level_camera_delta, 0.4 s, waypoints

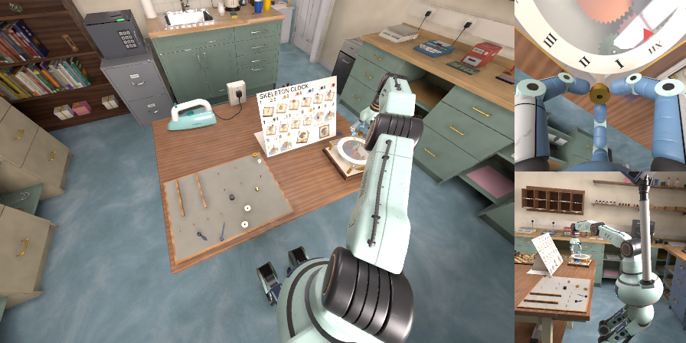R 513 597 644, 1 100 0, -61 1 79, 29, tips 0 -23 133, 19 11 133, -19 11 133. Base. Head -24 55. Camera 679, 0 82 57, 100 0 0

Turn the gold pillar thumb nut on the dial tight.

R500500500499396500499t500500500i500499500m500500500 B500500500 E501500
